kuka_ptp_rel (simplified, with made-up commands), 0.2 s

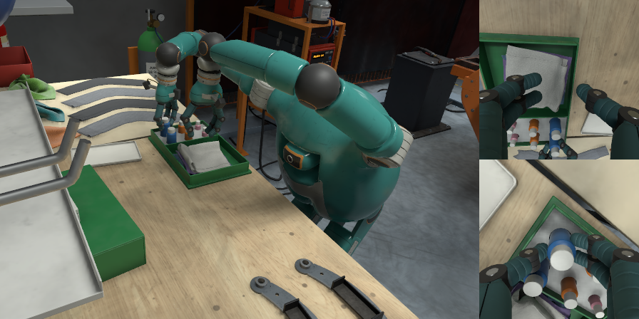R joints 117 106 -72 122 -74 97 10, 407 -369 70, 3 -8 -100, -84 -54 2, 23, tips 0 -20 145, 12 20 146, -12 21 146. L joints 153 29 -88 81 -57 85 76, 427 -126 154, 8 -7 -99, 99 -12 9, 39, tips 0 29 145, 12 -28 146, -12 -28 146. Torso joints 374. Base. Camera 978 697 654, -56 -66 -51, -79 61 7

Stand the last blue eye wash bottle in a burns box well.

R: PTP_REL {A1 -0.58, A2 0.09, A3 -0.27, A4 0.37, A5 -0.43, A6 -0.79, A7 0.06}
R: GRIP(8.9)
L: GRIP(39.3)
